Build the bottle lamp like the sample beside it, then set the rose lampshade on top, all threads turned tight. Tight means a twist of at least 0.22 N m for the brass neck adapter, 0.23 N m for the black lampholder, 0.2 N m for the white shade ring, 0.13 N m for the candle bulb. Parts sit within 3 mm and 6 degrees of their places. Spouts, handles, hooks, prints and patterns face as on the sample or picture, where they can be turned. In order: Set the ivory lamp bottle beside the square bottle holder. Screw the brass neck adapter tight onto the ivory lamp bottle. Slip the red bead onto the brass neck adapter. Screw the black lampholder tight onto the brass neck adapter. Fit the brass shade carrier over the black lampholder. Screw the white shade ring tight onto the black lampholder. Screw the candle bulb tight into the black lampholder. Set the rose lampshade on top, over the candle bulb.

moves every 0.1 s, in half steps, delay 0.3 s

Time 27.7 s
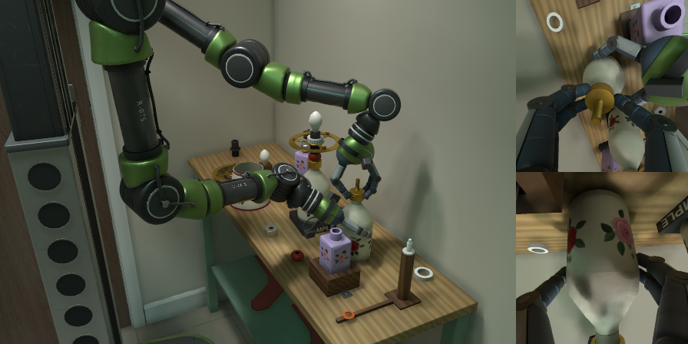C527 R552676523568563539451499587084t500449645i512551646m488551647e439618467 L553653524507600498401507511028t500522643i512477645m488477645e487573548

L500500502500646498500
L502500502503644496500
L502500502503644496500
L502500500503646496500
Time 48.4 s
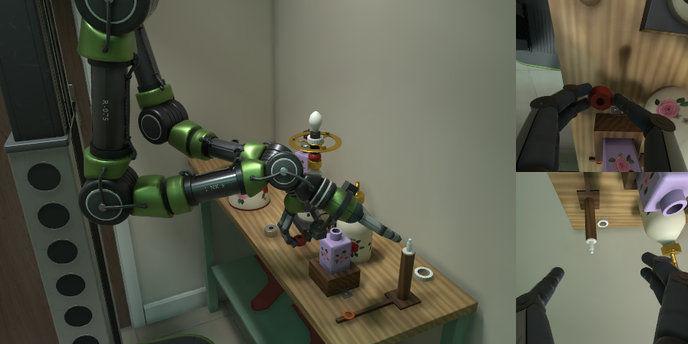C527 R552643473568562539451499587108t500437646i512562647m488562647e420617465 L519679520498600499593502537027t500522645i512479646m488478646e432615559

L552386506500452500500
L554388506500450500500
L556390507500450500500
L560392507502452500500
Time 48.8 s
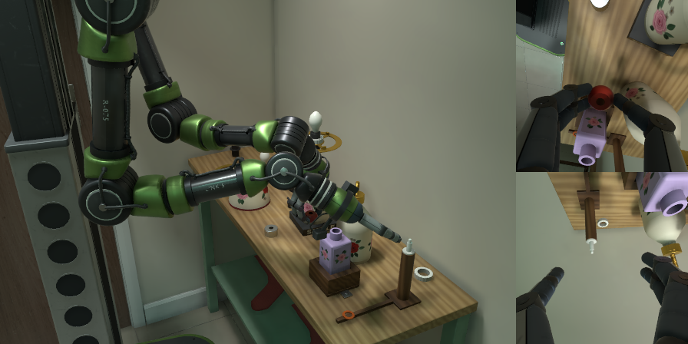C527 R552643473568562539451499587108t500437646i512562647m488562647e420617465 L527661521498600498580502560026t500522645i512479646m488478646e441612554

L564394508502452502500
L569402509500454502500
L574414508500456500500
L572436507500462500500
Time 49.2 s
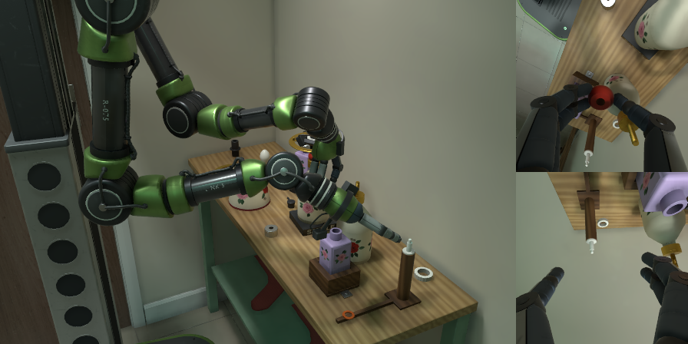C527 R552643473568562539451499587108t500437646i512562647m488562647e420617465 L536644522499600498561502579026t500522645i512479646m488478646e453605549

L564460508500466500500
L548488505500476500500
L530510505500482500500
L514516504
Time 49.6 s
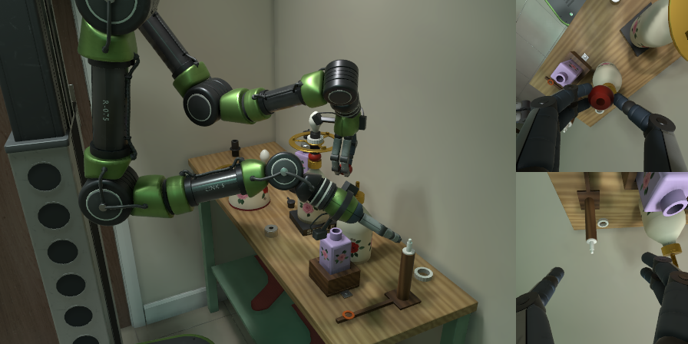C527 R552643473568562539451499587108t500437646i512562647m488562647e419617465 L548632523499600498541503591026t500522645i512479646m488478646e467594545

hold
hold
R498498502
hold
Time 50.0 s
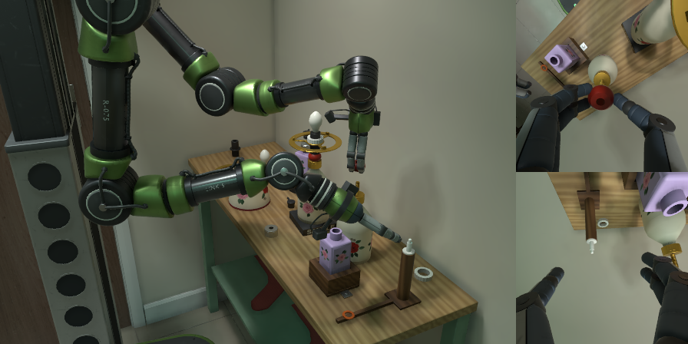C527 R552643473568562539451499587108t500437646i512562647m488562647e419617465 L553633523499600498532503595026t500522645i512479646m488478646e471591544

hold
L498506500498500500500
L498514500496500497500
L496522499494500497500
L496526499494500497500
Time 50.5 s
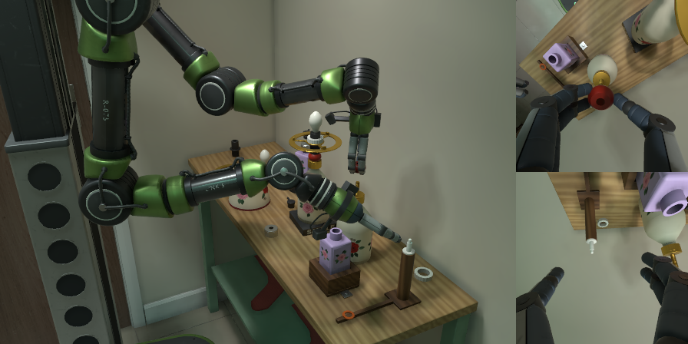C527 R552643473568562539451499587108t500437646i512562647m488562647e419617465 L553633523499600497532503595026t500522645i512479646m488478646e471591544

L496528499
L498528502
L498526502
L498522502
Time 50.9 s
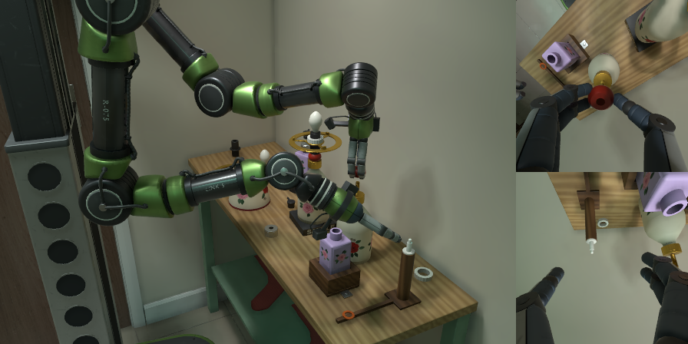C527 R552643473568562539451499587108t500437646i512562647m488562647e419617465 L553638523500600495532505595026t500522645i512479646m488478646e470592545

L498514502
L498508502
hold
hold
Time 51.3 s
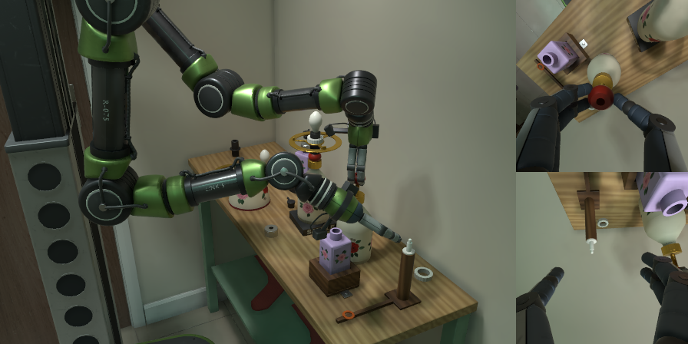C527 R552643473568562539451499587108t500437646i512562647m488562647e419617465 L553641523500600495531505595026t500522645i512479646m488478646e469593545

hold
L496508501
L496518501
L496528501
L498530502
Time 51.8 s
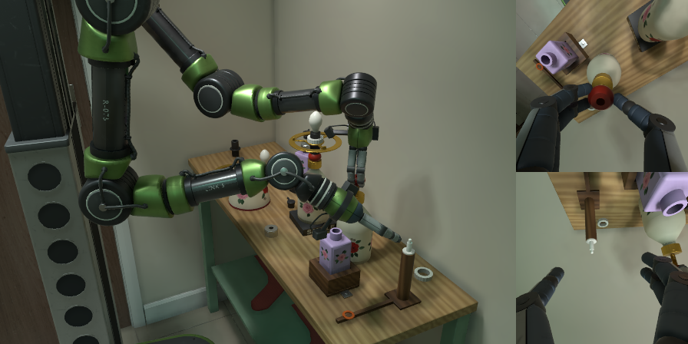C527 R552643473568562539451499587108t500437646i512562647m488562647e419617465 L553642523500600494532505595026t500522645i512479646m488478646e469593545

L498528500
L498524502
L498516502
hold
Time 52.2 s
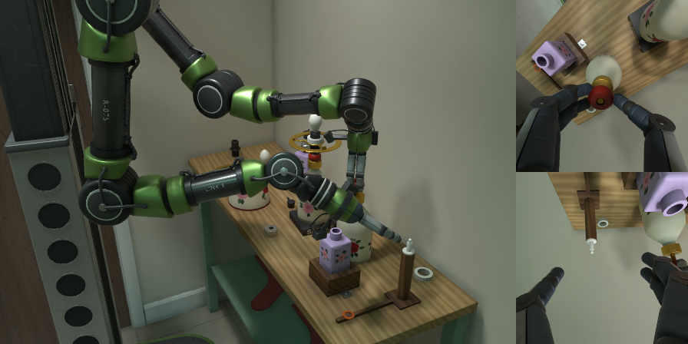C527 R552643473568562539451499587108t500437646i512562647m488562647e419617465 L553646523500600495532505595026t500522645i512479646m488478646e469593545

hold
hold
hold
R497500506 Lt500496499i500504499m500504499
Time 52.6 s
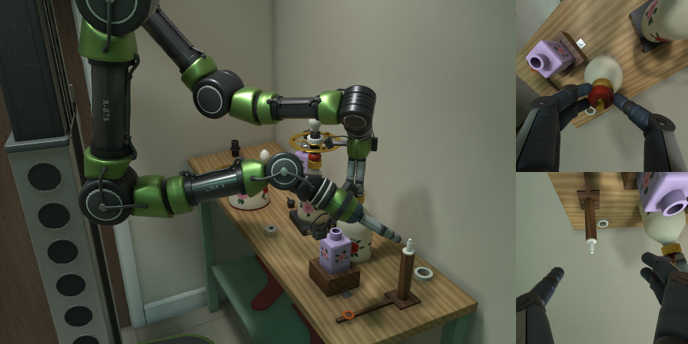C527 R552643473568562539451499587108t500437646i512562647m488562647e419617465 L553649523500600494532505595026t500522645i512479646m488478646e469593545

R496500510 Lt500500501i500501500m500501500
R494502513498500502500 Lt500502500i500498500m500498500
R494502515 L498494500t500502500i500497500m500497500
R493502517 L498476502t500503499i500496500m500496500
R493502519 L498452502
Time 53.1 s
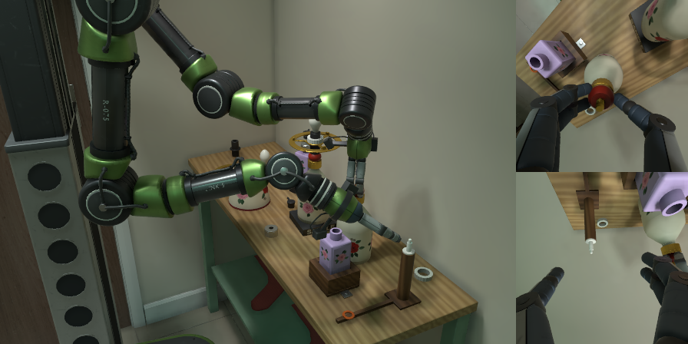C527 R552643474568563539451499587108t500437646i512562647m488562647e419617465 L553649523500600494532505595029t500524645i512478647m488478647e469593545

R491504521498500502500 L498432510498498498500t500502500i500497500m500497500
R490506525 L499422522500492498500t500502501
R490506527498500502500 L500420553501486494500
R489506531 L503418583502480490500i500499500
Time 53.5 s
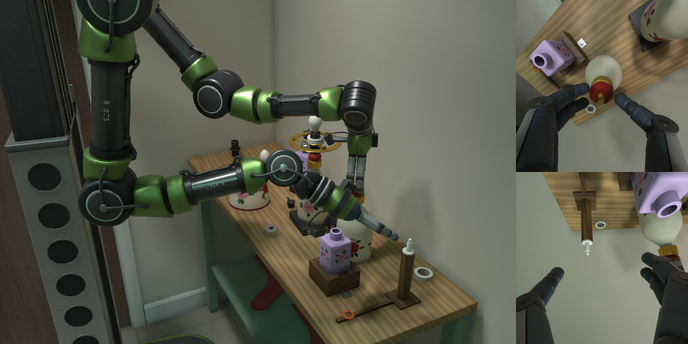C527 R551644476567564538451500587108t500437646i512562647m488562647e419616464 L553643523500600494531505595035t500527645i512474647m488474647e469593545

R489508533497500504500 L505424612502478486500
R488508535 L502430628502476484500
R488508535497498504500 L496440639503474482500
R488508535 L494448643503474482500
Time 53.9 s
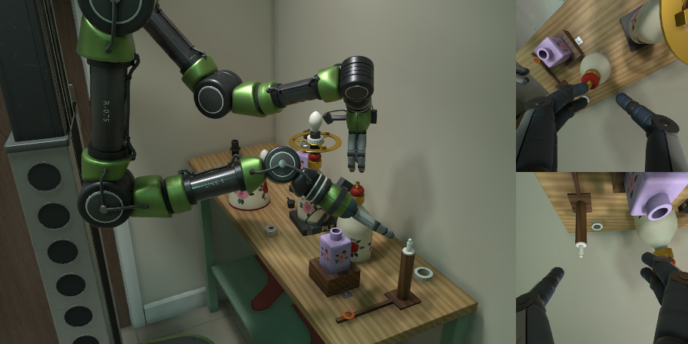C527 R550645481567565537451500587108t500437646i512562647m488562647e419616462 L554631533506600495523504597038t500528646i512473647m488473647e469595549

R487508534497498504500 L487460646501472484500
R487508534 L483468647501470484500
R488508535497500504500 L475482648500468486500
R488510537 L467492649500468488500
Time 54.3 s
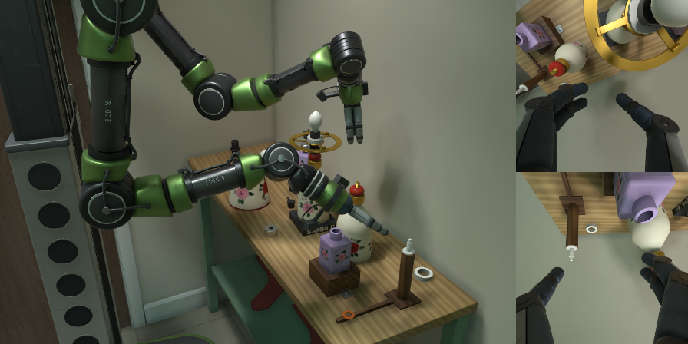C527 R548647487565567537450500587108t500437646i512562647m488562647e419616461 L554621558517599497507502600038t500528646i512473647m488473647e466599558

R490510537498500502500 L459502647498466490500
R488508535498500502500 L453512644498464490500
R488508535 L446520639497462491500
R488508535497500504500 L440528636495462493500
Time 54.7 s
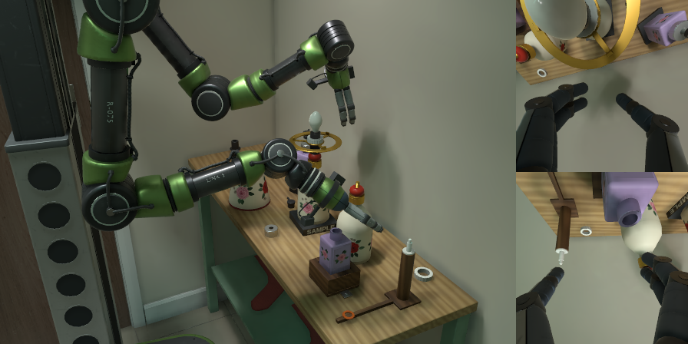C527 R547649492564568536450501587108t500437646i512562647m488562647e421617459 L551620579523597499492502600038t500528646i512473647m488473647e462603568

R488510535 L435534633495462495500
R487510534 L431540629495462495500
R485510534499500504500 L428544626494460497500
R483508532 L424550622494460497500
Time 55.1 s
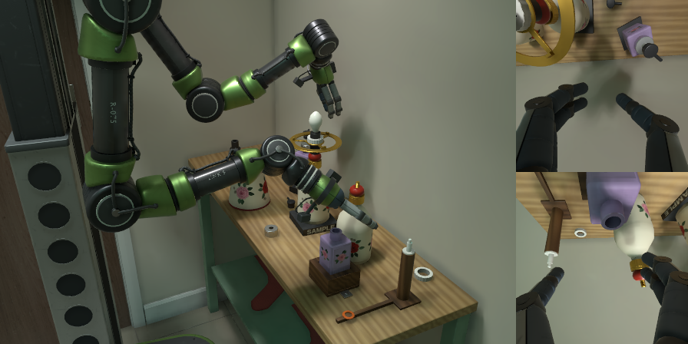C527 R546650497563569535451501587108t500437646i512562647m488562647e422617459 L543624601527596502472506596038t500528646i512473647m488473647e455607576

R483508530 L423552619492460499500
R483510530500500502500 L421556615492460499500
R482510525 L420558613492460499500
R482510525500500502500 L418560611492460501500
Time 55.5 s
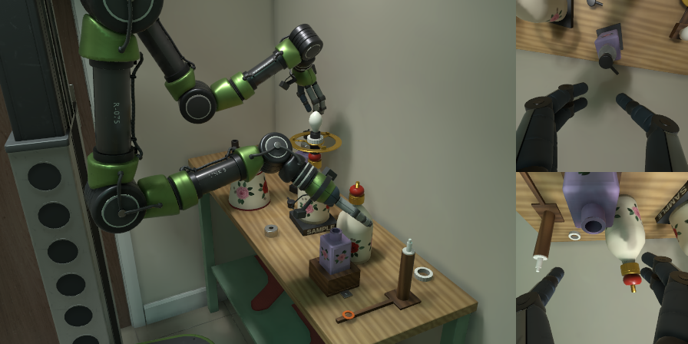C527 R543652503562570535451501587108t500437646i512562647m488562647e424617458 L530633623528596504450511586038t500528646i512473647m488473647e448610582

R482510524 L416562608492458501500
R484510522500500502500 L415564606491458503500
R484510522 L411566603493458503500
R487510520500500502500 L411564601493458503500
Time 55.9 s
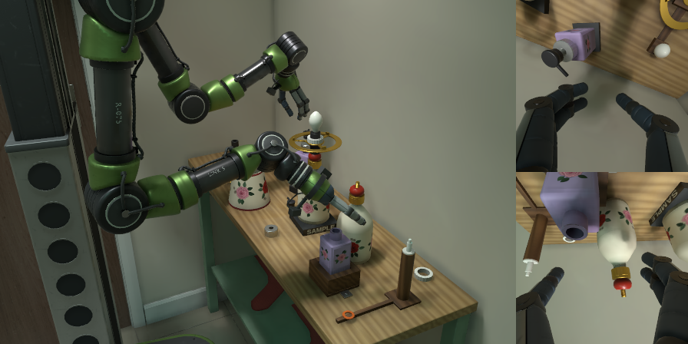C527 R541654507561571534451500587108t500437646i512562647m488562647e424617457 L518642641527596505432515572038t500528646i512473647m488473647e442612587

R489510519 L407564601491456503500
R489512517499500504500 L406564599491456505500
R492512515 L402560596489454506500
R494512515 L401556592489452508500
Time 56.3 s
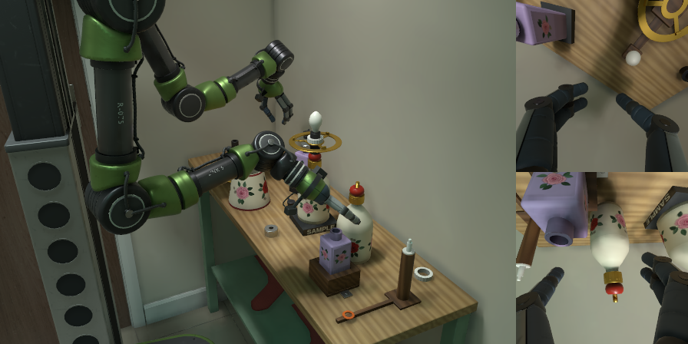C527 R539655510561572534451500587108t500437646i512562647m488562647e425617457 L506652655524597507419516557038t500528646i512473647m488473647e438612592

R496512514 L398548585489450508500
R498512510 L399540577489450508500
R501512508 L400532569488450510500
R503510507 L403528564488450512500
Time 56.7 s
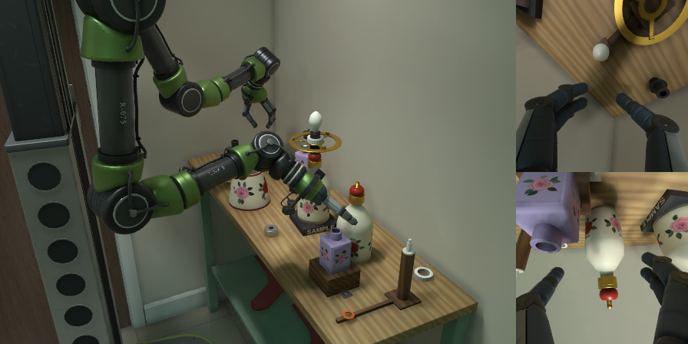C527 R538657513560573534451500587108t500437646i512562647m488562647e427617457 L491661671519598506407516533038t500528646i512473647m488473647e437610600

R505508505 L408526556488452512500
R505508505 L416528548488454512500
R504506503 L436532534491462509500
R504506501 L458534522495472507500
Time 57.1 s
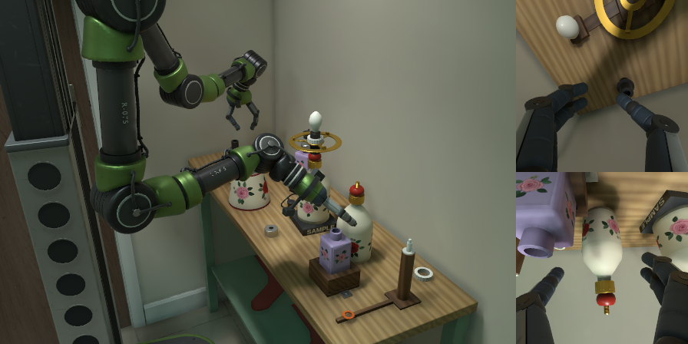C527 R539659514560573534451500587108t500437646i512562647m488562647e428618458 L474667683511599503401511502038t500528646i512473647m488473647e436607609

L478526511497484504500
L490514502500492502500
hold
hold
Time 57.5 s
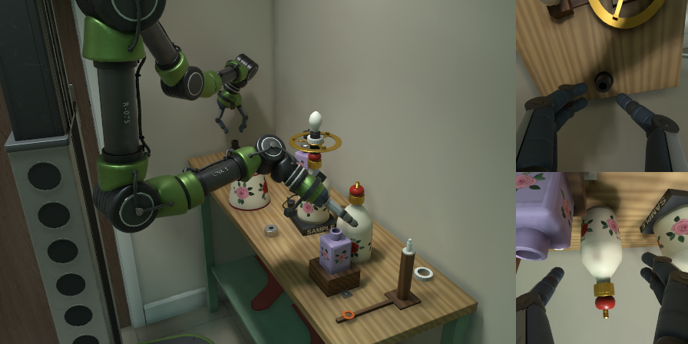C527 R539660515560573534451500587108t500437646i512562647m488562647e429618458 L467672687507600501401507488038t500528646i512473647m488473647e436604615

L498498498
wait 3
L501498496
R499498496
hold
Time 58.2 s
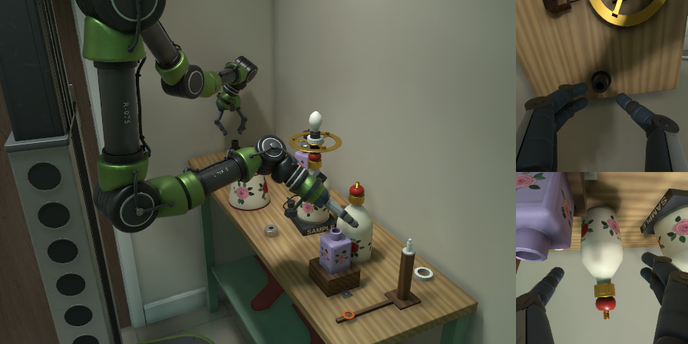C527 R540660515560573534451500587108t500437646i512562647m488562647e429618458 L467673687507600501401507486038t500528646i512473647m488473647e436604615

hold
R499500496
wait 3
R511514506 L501516496
R524530514498500502500 L503536496
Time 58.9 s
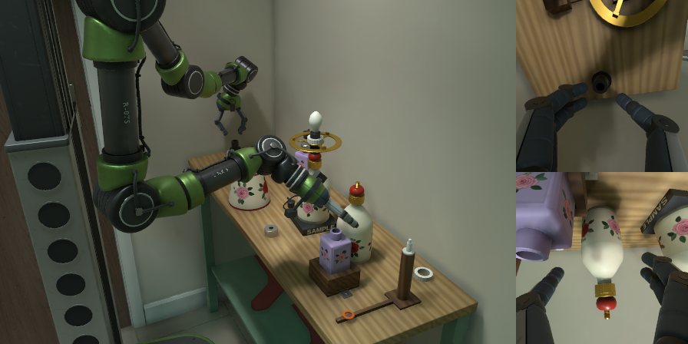C527 R540660514560573534451500587108t500437646i512562647m488562647e429618458 L467673687507600501401507486038t500528646i512473647m488473647e436604615

R537546522 L505554497
R545554525 L504560499
R547558526 L502556498
R545554523 L500544498
R537546520 L500526498
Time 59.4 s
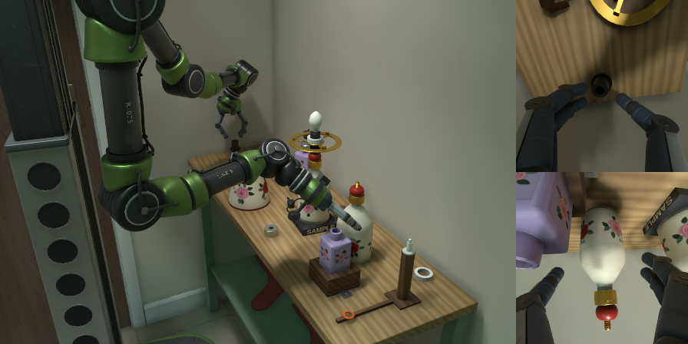C527 R543665517559573533451500587108t500437646i512562647m488562647e434618462 L468679687507600501401507486038t500528646i512473647m488473647e437603617

R528534515
R515522508
R508510503
hold
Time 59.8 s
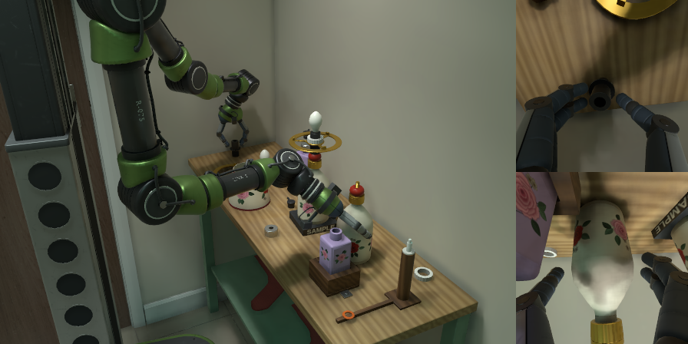C527 R550674521559573533451500587108t500437646i512562647m488562647e440618467 L468686687507600501401507486038t500528646i512473647m488473647e439601619

hold
hold
Rt500504500i500496500m500496500 L498498498t500496500i500504500m500504500
Rt500512500i500488500m500488500 Lt500492500i500507500m500508500
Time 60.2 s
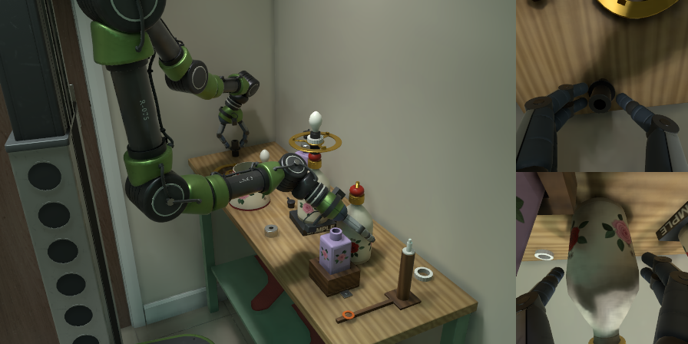C527 R552676522559573533451500587108t500437646i512562647m488562647e442618468 L468686687507600501401507486038t500528646i512473647m488473647e439601619

Ri500488500 Lt500493498i500505499m500505499
Rt500511500i500488500m500488500 L498498500t500497500i500503500m500502500
Rt500503500i500497500m500498500 Lt500496500i500505500m500505500
Rt500513500i500490500m500491500 Lm500504501
Rt500524499i500482500m500482500 Li500505500m500505500
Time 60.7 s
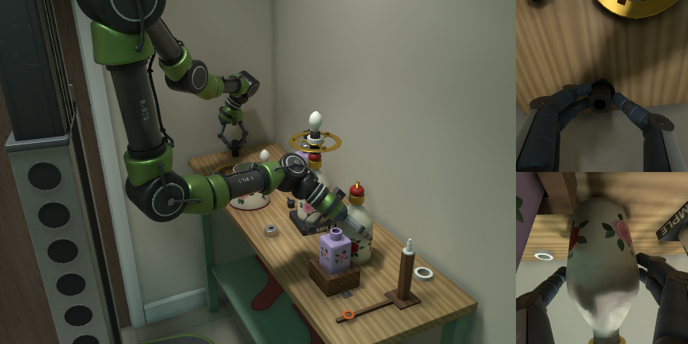C527 R552676522559573533451500587088t500447646i512552646m488552647e442618468 L468686687507600501401507486026t500521645i512478646m488478646e439601619

Rt500529497i500477499m500478499 L498496498t500493497i500505498m500504498
L498490498t500484493i500511495m500511495
Rt500530496i500475498m500475498 L498484498t500480491i500514494m500513494
L498484498t500483493m500513495
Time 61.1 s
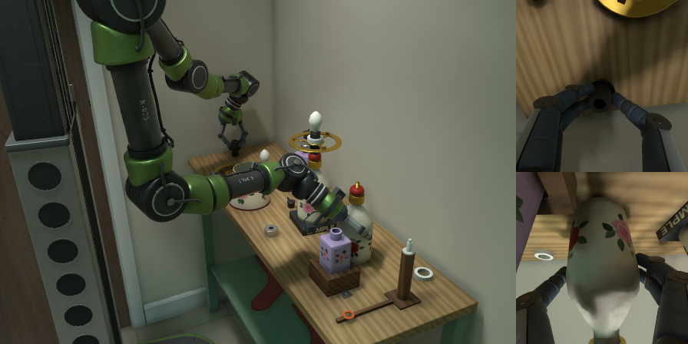C527 R552676522559573533451500587085t500449645i512551646m488551647e442618468 L468686687507600501401507486021t500520645i512481647m488482647e439601619

Lt500482492i500515494m500514494
Lt500481492i500516494m500515494
Li500517494m500516494
Lt500480491
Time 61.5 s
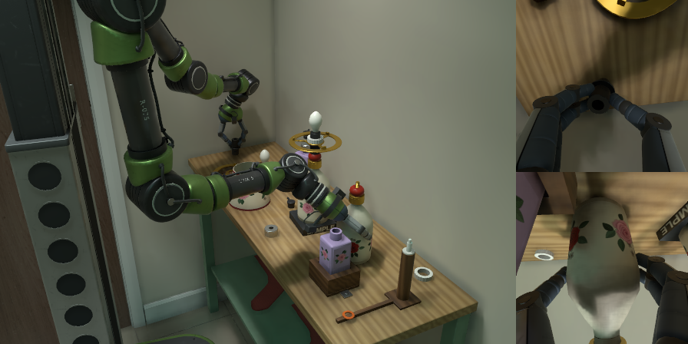C527 R552676521559574533451500587084t500449645i512551646m488551647e442618468 L468684687507600501401507486018t500517644i512482646m488482646e438601618

hold
L498496498t500481492
L498492498
R498500498e504488503 L498484498e502488500
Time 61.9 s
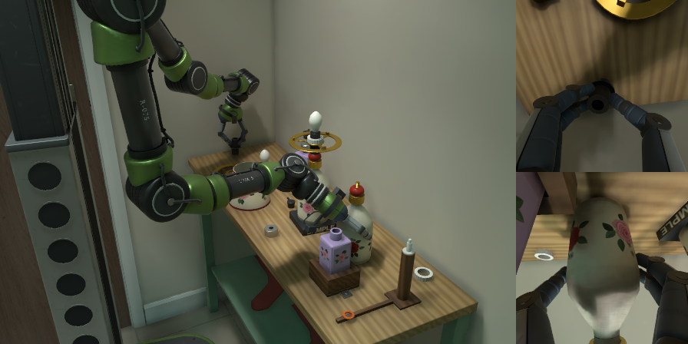C527 R552676522559574533451500587084t500449645i512551646m488551647e442618468 L468684687507600501401507486017t500517644i512482646m488482646e438602618

Re505478505 L498476498e502476500
Re509466506 L498466498e504464503
Re511458508 L498458498e504456503
Re513452510 L498452498e504450503
